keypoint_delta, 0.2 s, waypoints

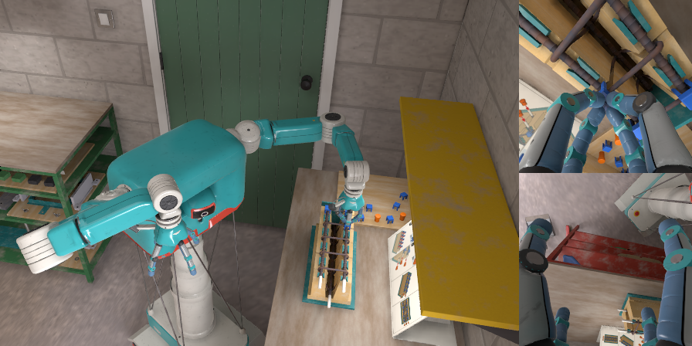R -205 919 810, 0 100 1, 68 -1 73, 126, tips 0 -73 123, 72 0 123, 0 72 123, -72 0 123. L 318 1126 1159, 0 100 0, -98 0 18, 7, tips 0 11 123, 10 0 122, 0 -10 123, -10 0 122. Base. Camera 1287, 1 62 78, 100 -1 0

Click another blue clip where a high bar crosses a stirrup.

R500500500r500500500 L500509500507500499493500502t500496497i495500497m500505497r505500497 B500500500
